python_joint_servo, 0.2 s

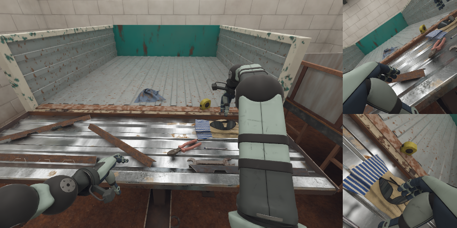R joints 147 34 -57 57 -25 -54 15, 407 -667 167, -18 21 -96, 60 -75 -28, 66, tips 13 0 105, 18 79 106, 3 79 106, -11 79 102. L joints 125 9 62 105 16 9 -26, 459 -163 113, -3 -42 -91, -71 65 -28, 81, tips 13 10 103, 18 -89 104, 3 -89 105, -11 -90 102. Torso joints 763. Camera 120 -63 539, 62 -58 -52, -68 -73 0
right.servo_j([2.560, 0.585, -0.987, 0.997, -0.443, -0.946, 0.257])
right.gripper.move(0.066)
right.move_thumb(0.013, 0.000, 0.105)
right.move_index(0.018, 0.079, 0.106)
right.move_middle(0.003, 0.079, 0.106)
right.move_ring(-0.011, 0.079, 0.102)
left.servo_j([2.178, 0.157, 1.083, 1.830, 0.274, 0.154, -0.453])
left.gripper.move(0.081)
left.move_thumb(0.013, 0.010, 0.103)
left.move_index(0.018, -0.089, 0.104)
left.move_middle(0.003, -0.089, 0.105)
left.move_ring(-0.011, -0.090, 0.102)
torso.move(0.763)

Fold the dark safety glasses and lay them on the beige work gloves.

right.servo_j([2.558, 0.587, -0.985, 0.991, -0.442, -0.952, 0.257])
right.gripper.move(0.081)
right.move_thumb(0.013, -0.011, 0.103)
right.move_index(0.018, 0.087, 0.105)
right.move_middle(0.003, 0.090, 0.105)
right.move_ring(-0.011, 0.088, 0.102)
